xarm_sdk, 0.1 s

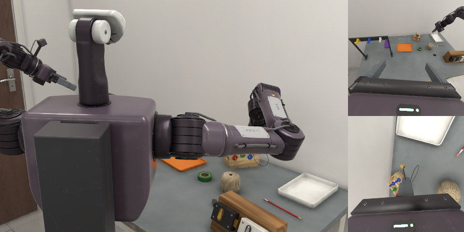R 622 -495 174, 48 -20 -86, -80 30 -52, 0. L 507 232 436, 50 -67 -55, -81 -59 -2, 110. Base. Camera -831 -270 777, 94 8 -32, 9 -100 0
right.set_servo_cartesian([621.6, -495.0, 174.2, -148.9, -0.8, -110.9])
right.set_gripper_position(0)
left.set_servo_cartesian([506.9, 231.8, 436.1, -178.2, -56.7, -55.4])
left.set_gripper_position(850)
base.move(0.0, 0.0, 0.0)

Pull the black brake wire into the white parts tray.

right.set_servo_cartesian([611.6, -526.2, 171.3, -148.9, 2.1, -119.4])
left.set_servo_cartesian([506.9, 232.0, 436.0, -178.1, -56.7, -55.5])
base.move(0.0, -0.1, 0.0)
